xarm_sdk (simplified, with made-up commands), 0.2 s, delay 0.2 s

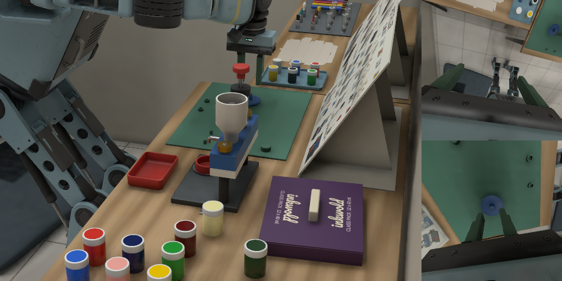R 521 -73 71, -1 0 -100, -100 5 1, 32. L 353 238 357, 0 0 -100, 0 -100 0, 110. Camera 849 -1649 703, -23 86 -45, 96 26 1
right.set_servo_cartesian([521.3, -73.1, 70.5, 179.6, 0.0, -92.9])
right.set_gripper_position(251)
left.set_servo_cartesian([353.2, 238.1, 356.6, 180.0, 0.0, 0.0])
left.set_gripper_position(850)

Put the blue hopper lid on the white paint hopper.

right.set_servo_cartesian([521.6, -72.7, 65.6, 179.7, 0.2, -92.9])
left.set_servo_cartesian([353.0, 237.8, 356.7, 180.0, 0.0, 0.2])
